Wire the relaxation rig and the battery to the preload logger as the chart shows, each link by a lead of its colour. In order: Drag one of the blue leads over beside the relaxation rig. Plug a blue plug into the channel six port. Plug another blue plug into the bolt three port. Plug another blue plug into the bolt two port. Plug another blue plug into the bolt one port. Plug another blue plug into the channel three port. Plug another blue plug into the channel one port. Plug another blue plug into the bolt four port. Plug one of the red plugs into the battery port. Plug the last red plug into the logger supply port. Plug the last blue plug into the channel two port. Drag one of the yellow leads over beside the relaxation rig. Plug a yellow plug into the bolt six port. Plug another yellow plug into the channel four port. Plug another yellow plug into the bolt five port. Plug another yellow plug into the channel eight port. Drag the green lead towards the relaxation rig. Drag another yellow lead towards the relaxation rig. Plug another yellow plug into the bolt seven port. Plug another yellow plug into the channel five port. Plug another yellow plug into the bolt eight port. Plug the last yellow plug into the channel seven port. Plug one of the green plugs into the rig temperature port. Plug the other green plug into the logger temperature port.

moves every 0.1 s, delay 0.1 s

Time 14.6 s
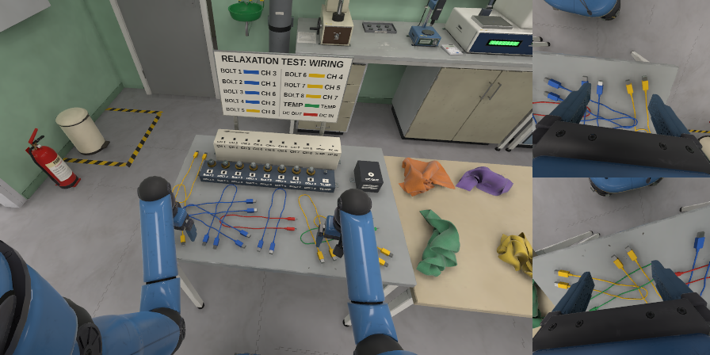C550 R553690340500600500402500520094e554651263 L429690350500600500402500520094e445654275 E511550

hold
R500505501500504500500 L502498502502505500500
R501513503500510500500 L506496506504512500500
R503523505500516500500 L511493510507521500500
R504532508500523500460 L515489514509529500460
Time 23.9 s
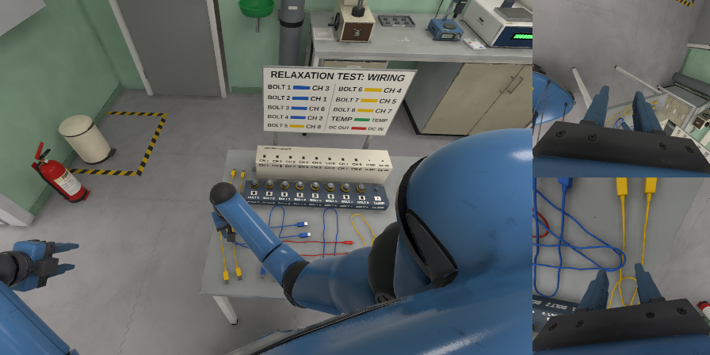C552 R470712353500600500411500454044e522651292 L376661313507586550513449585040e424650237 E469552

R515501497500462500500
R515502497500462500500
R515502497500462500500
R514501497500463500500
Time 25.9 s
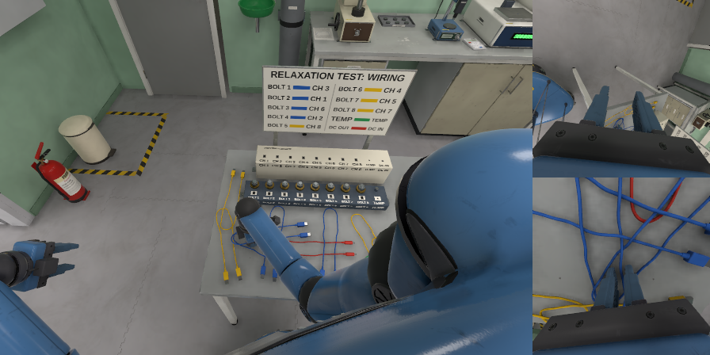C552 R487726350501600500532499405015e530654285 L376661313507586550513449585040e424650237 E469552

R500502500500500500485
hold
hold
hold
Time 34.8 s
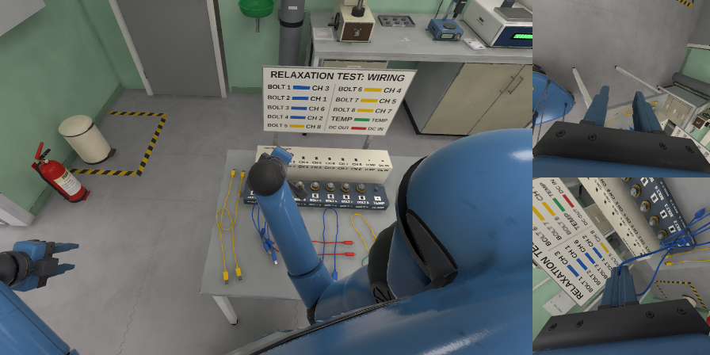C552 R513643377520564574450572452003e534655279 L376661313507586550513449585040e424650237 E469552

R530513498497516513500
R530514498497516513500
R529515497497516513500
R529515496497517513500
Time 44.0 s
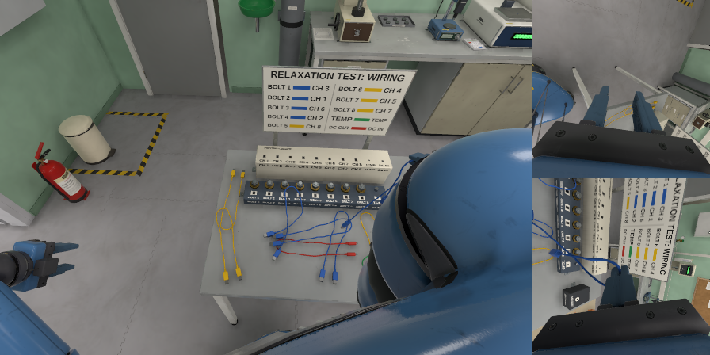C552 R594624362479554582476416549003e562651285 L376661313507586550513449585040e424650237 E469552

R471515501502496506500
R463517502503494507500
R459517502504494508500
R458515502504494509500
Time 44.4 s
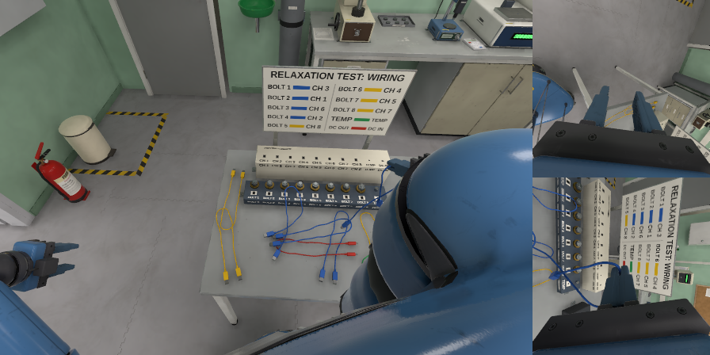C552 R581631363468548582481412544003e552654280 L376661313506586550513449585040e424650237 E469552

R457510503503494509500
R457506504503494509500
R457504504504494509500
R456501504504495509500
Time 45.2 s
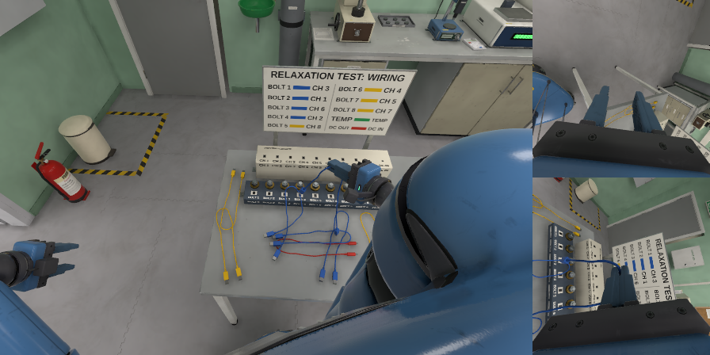C552 R542635367445528579499405532003e534655264 L376661313507586550513449585040e424650237 E469552

R494499501
hold
hold
hold
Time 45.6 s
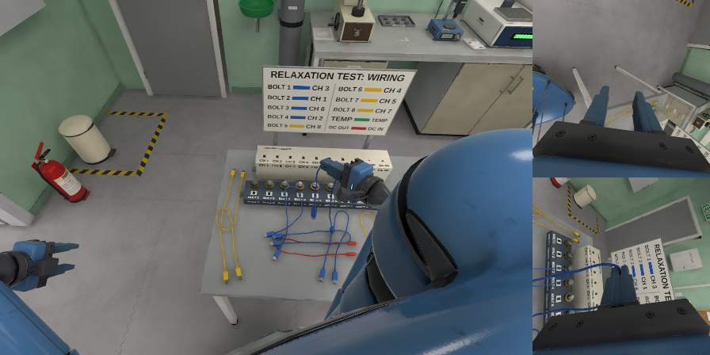C552 R539634367443526578500405532003e533655262 L376661313507586550513449585040e424650237 E469552

hold
hold
hold
hold
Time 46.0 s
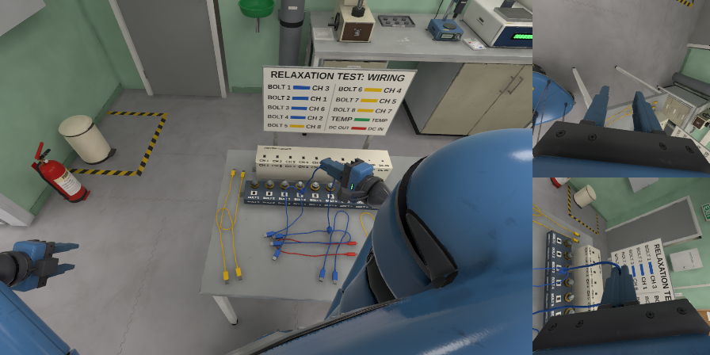C552 R539634367444526578500405532003e534655262 L376661313507586550513449585040e424650237 E469552

hold
hold
hold
hold
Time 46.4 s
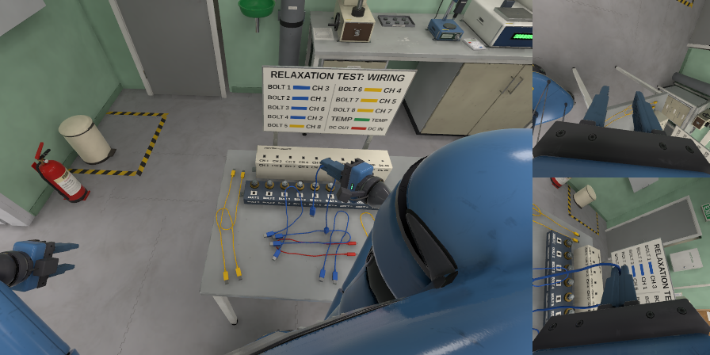C552 R539634367444526578500405532003e533655262 L376661313507586550513449585040e424650237 E469552

hold
hold
hold
hold
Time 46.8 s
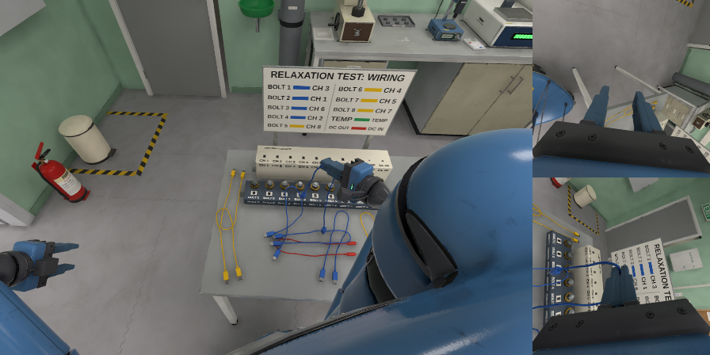C552 R539634367444526578500405532003e534655262 L376661313507586550513449585040e424650237 E469552

hold
hold
hold
hold
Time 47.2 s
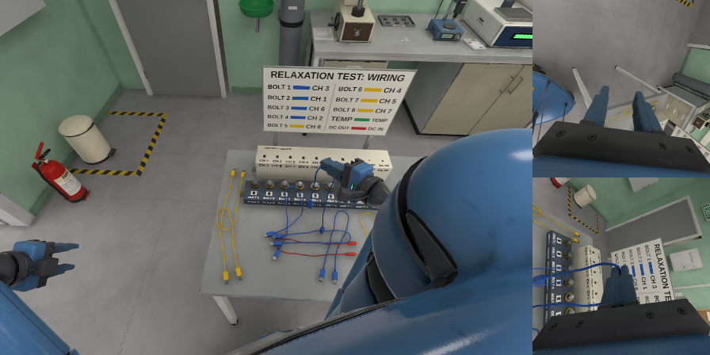C552 R539634367444526578500405532003e534655262 L376661313507586550513449585040e424650237 E469552

hold
hold
hold
hold
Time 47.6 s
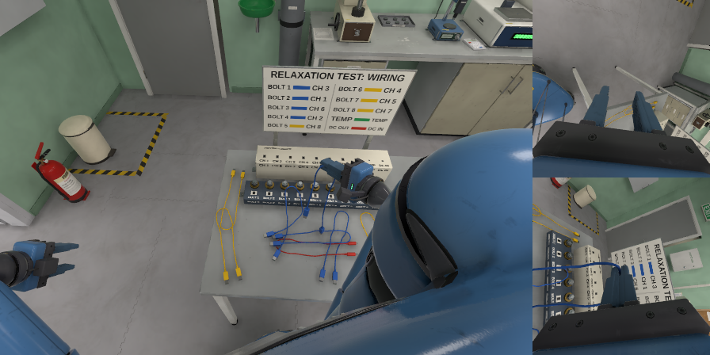C552 R539634367443526578500405532003e534655262 L376661313507586550513449585040e424650237 E469552

hold
hold
hold
hold
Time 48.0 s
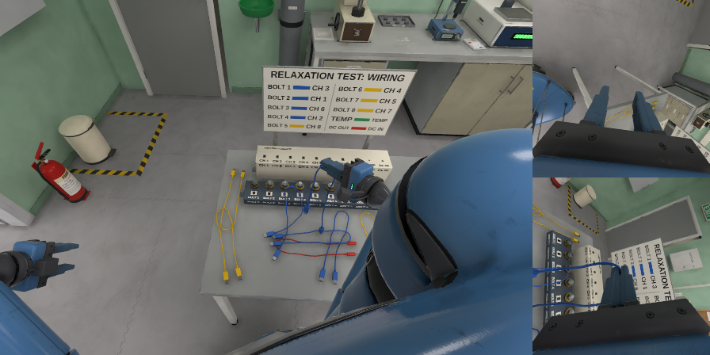C552 R539634367444526578500405532003e534655262 L376661313507586550513449585040e424650237 E469552

hold
hold
hold
hold
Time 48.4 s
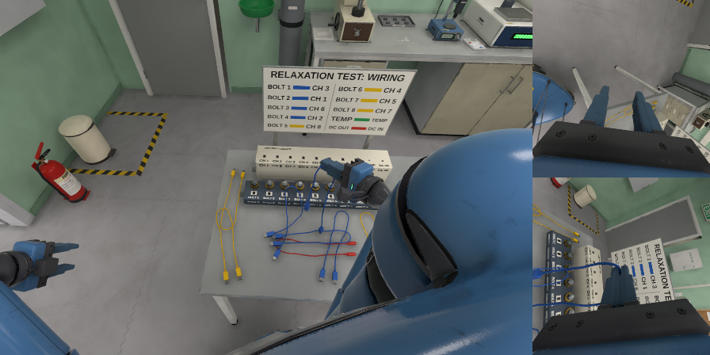C552 R539634367444526578500405532003e534655262 L376661313507586550513449585040e424650237 E469552

hold
hold
hold
hold
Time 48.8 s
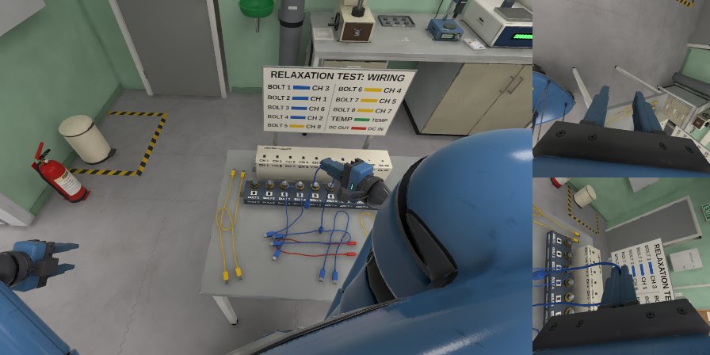C552 R539634367444526578500405532003e534655262 L376661313507586550513449585040e424650237 E469552

hold
hold
hold
hold
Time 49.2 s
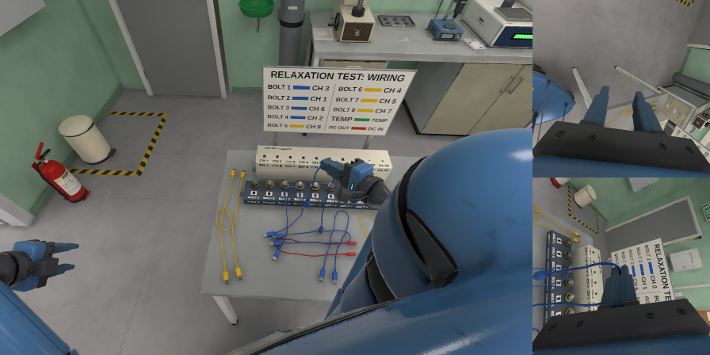C552 R539634367444526578500405532003e534655262 L376661313507586550513449585040e424650237 E469552

hold
hold
hold
hold
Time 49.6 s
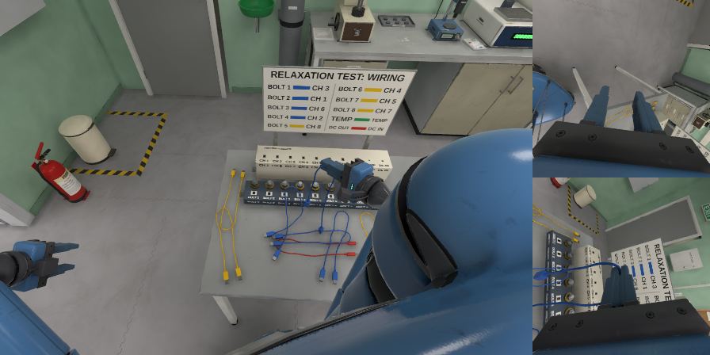C552 R539634367444526578500405532003e534655262 L376661313507586550513449585040e424650237 E469552

R491492502498497500500
R480483505495494499500
R466478509491491497500
R455478512488489496500
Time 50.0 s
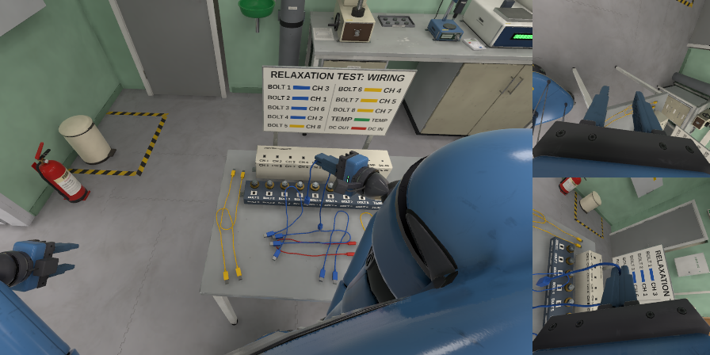C552 R533630369439531573497407537003e536655266 L376661313507586550513449585040e424650237 E469552

R449484513488489497500
R446493513489489497500
R446498512493493498500
R448499510497497499500
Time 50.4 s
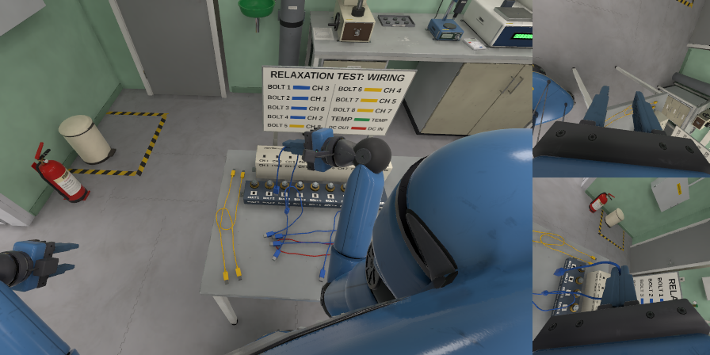C552 R510624375431546556485415550003e542654284 L376661313506586550513449585040e423650236 E469552

R454503507
R461508506
R469513505
R476517504
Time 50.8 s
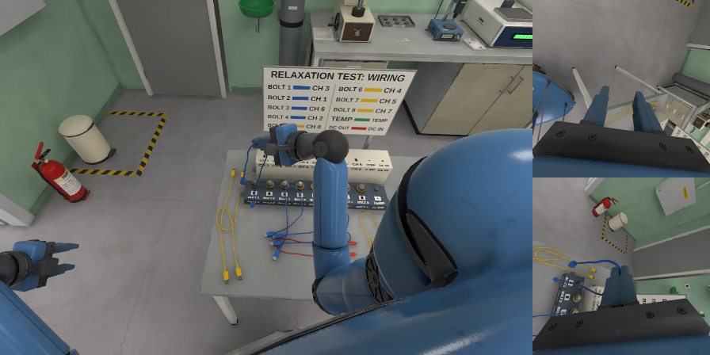C552 R491626379431547555484416552003e538654289 L376661313506586550513449585040e424650237 E469552

R485522503499502499500
R494523501497504498500
R507520498495506496500
R520519496494508495500
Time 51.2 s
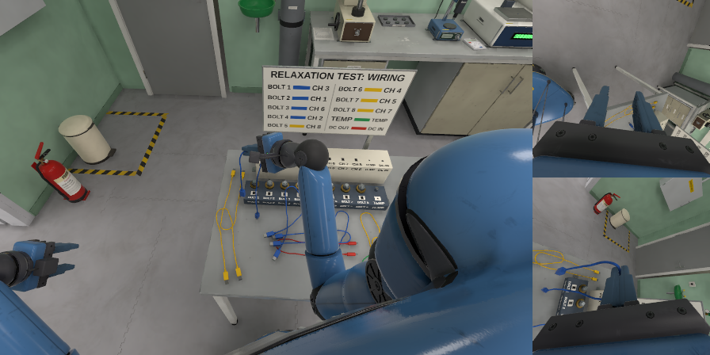C552 R486636380434550556484418555003e537654285 L376661313507586550513449585040e424650236 E469552

R530517496493509494500
R535516495492510493500
R540518495491512492500
R543521496490513491500
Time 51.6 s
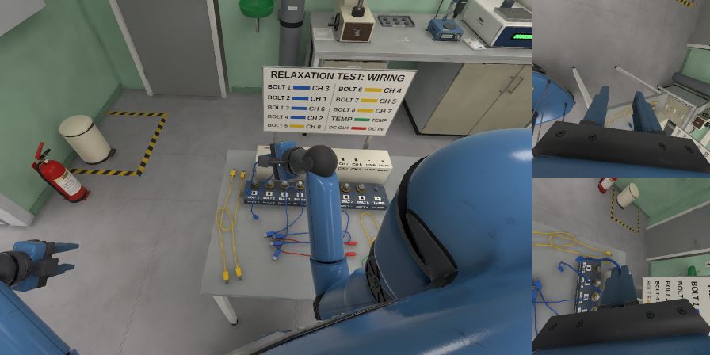C552 R499644378448562558485426566003e538655281 L376661313507586550513449585040e424650237 E469552

R543522496489514490500
R542522496488515490500
R542523497490514491500
R542525497492510492500
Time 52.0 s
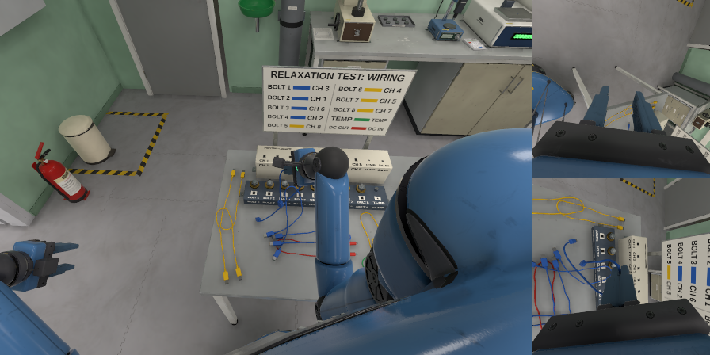C552 R518653376470578555492440580003e539655279 L376661313507586550513449585040e424650237 E469552

R546527497495506495500
R548529497
R548532496
R546533497
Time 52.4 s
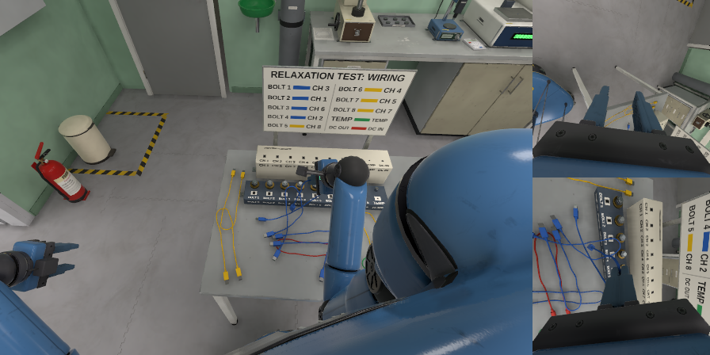C552 R539666375478582552495445584003e540655275 L376661313507586550513449585040e424650237 E469552

R542537497498500499500
R537541496496500498500
R533546497494500497500
R529549497493500496500
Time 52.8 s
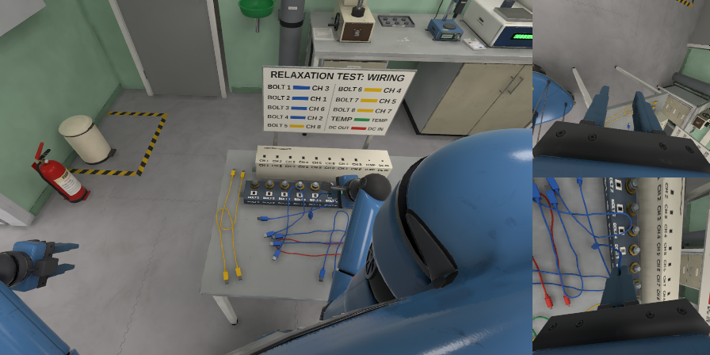C552 R557684373479585549494449586003e540655273 L376661313507586550513449585040e424650237 E469552

R526550496493500496500
R523552496492500497500
R520553497492499497500
R517551497493499497500
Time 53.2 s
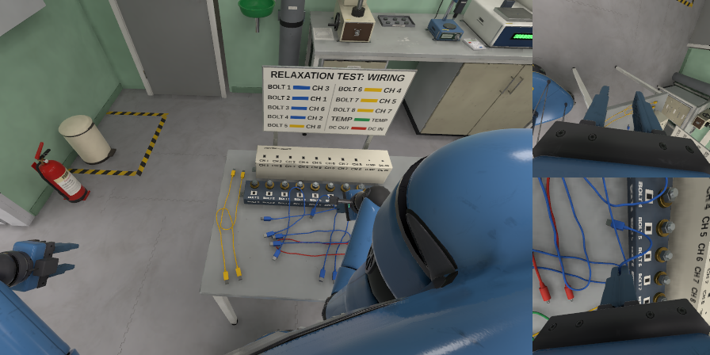C552 R568707372483591538491460591003e542655277 L376661313507586550513449585040e424650237 E469552

R513542497495500497500
R508530498496500498521
R504515499
hold
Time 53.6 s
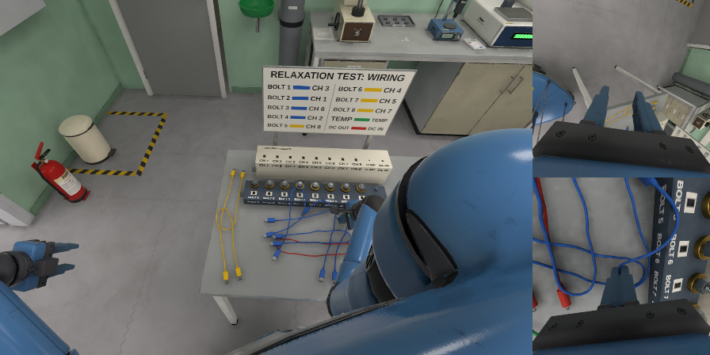C552 R573724370485594531489467594003e545655282 L376661313507586550513449585040e423650236 E469552

hold
hold
hold
R500500500
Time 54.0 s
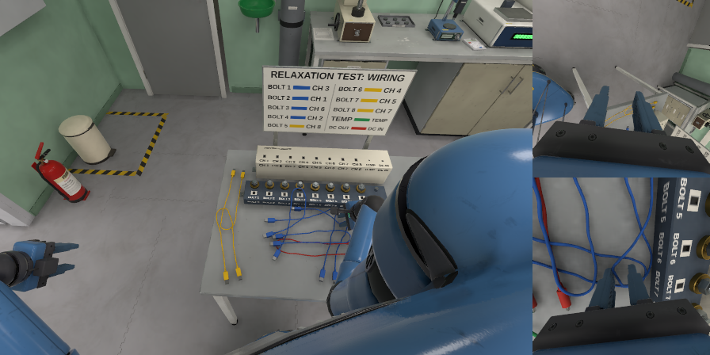C552 R573724371486594531489467594024e545654282 L376661313507586550513449585040e424650237 E469552

hold
hold
R500502500
R500505500500500500476
hold
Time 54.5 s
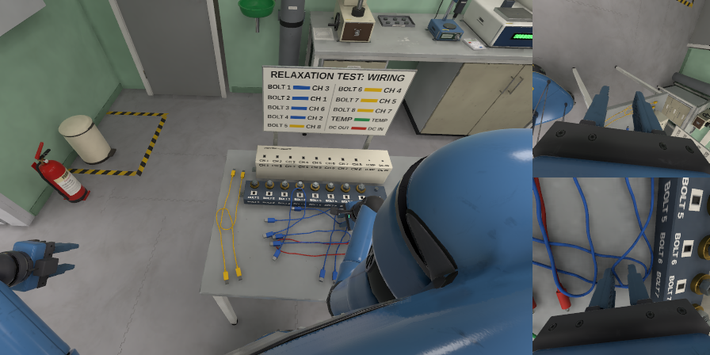C552 R573725371486594531489467594024e545654282 L376661313507586550513449585040e424650237 E469552

hold
hold
hold
hold
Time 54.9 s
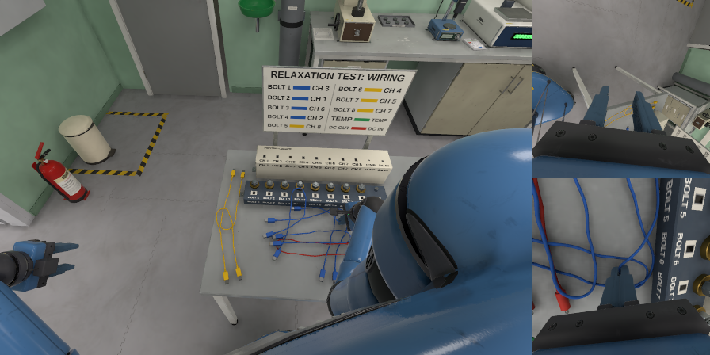C552 R573725371486594531489467594003e546654283 L376661313507586550513449585040e424650237 E469552

hold
hold
hold
R506496497499503499500
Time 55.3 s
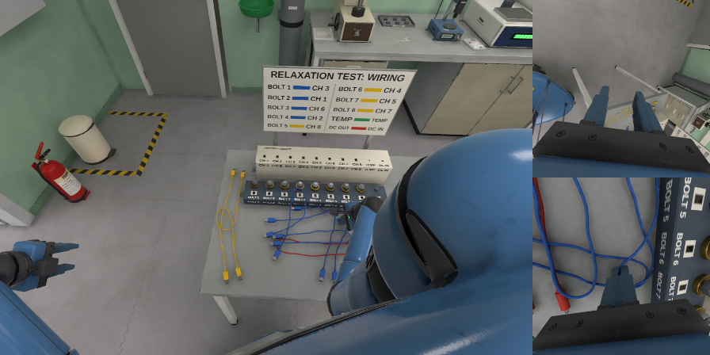C552 R573725371486594531489467594003e546654283 L376661313507586550513449585040e424650237 E469552

R512491495497507499500
R518487490495511498500
R522485484494513498500
R521487477494514498500
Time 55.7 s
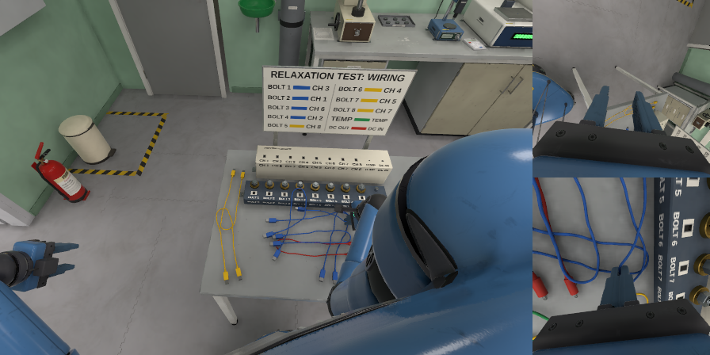C552 R579721367491596527500472596003e546655282 L376661313507586550513449585040e424650236 E469552

R517491472494514498500
R511497469493514498500
R506501467493514497500
R501505467494514497500
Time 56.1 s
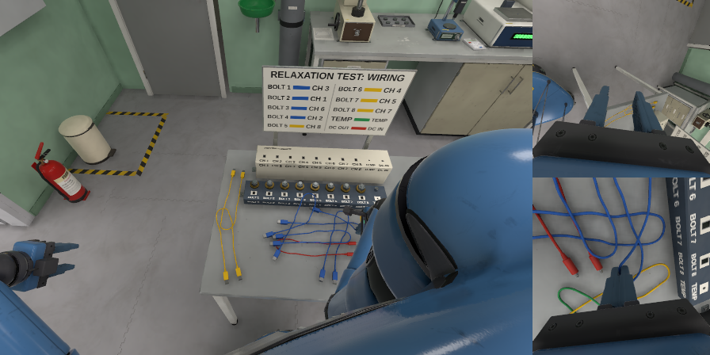C552 R585718355499598519521481596003e543655277 L376661313507586550513449585040e424650237 E469552

R496509469494514498500
R495509476495512498500
R495507483496508499500
R497504491498504500500
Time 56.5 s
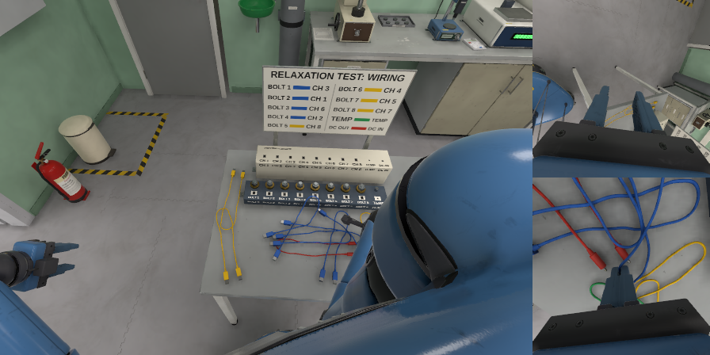C552 R584721343506599511539488591003e539655269 L376661313507586550513449585040e424650237 E469552

hold
hold
hold
R500502500500500500521
R500503500
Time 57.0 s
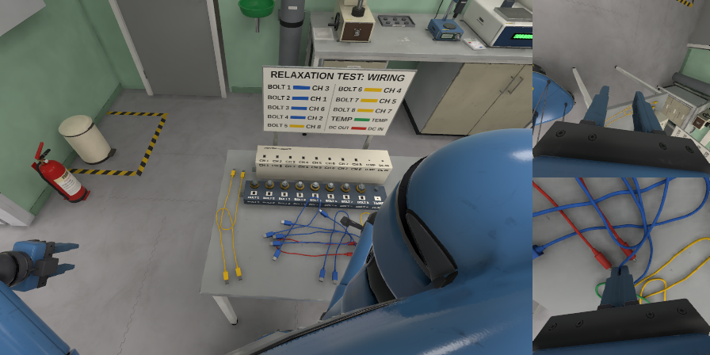C552 R584722341506599510541489591003e538655268 L376661313507586550513449585040e424650237 E469552

R500502500
hold
hold
hold
